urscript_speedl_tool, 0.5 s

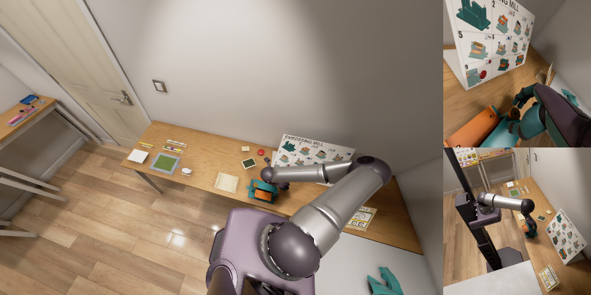R 337 886 319, 0 100 1, 100 0 8, 34, tips 15 22 124, 24 71 125, 6 71 125, -10 40 66, -21 40 59. Base. Camera 1821, 0 83 55, 100 0 0

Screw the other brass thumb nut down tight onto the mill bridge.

speedl(in_tool([0.002, 0.000, 0.000, 0.01, -0.01, -2.07]), a=5)
rq_move(164)
set_thumb([0.000, 0.000, 0.000])
set_index([0.000, 0.000, 0.000])
set_middle([0.000, 0.000, 0.000])
set_ring([0.000, 0.000, 0.000])
set_little([0.002, 0.000, 0.002])
set_base([0.000, 0.000, 0.000])
